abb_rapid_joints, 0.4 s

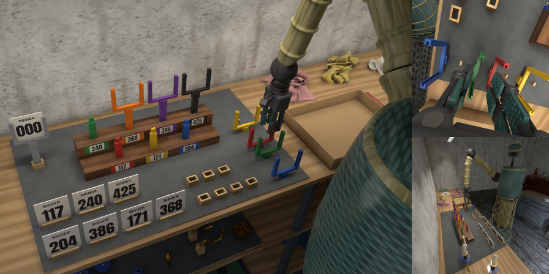R joints 139 30 -23 122 -33 -10 117, 500 -528 173, 1 0 -100, 85 -52 1, 36. Torso joints 830. Base. Camera 152 632 1121, 35 -67 -66, -85 -52 8
MoveAbsJ [139.4,30.5,-23.1,122.3,-33.3,-9.8,117.1], vmax, fine, tool0;
g_MoveTo 35.7;
Set_torso [830.0];
Set_base [0.0,0.0,0.0];

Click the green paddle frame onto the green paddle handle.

MoveAbsJ [136.9,31.2,-23.9,122.3,-33.5,-7.0,116.2], vmax, fine, tool0;
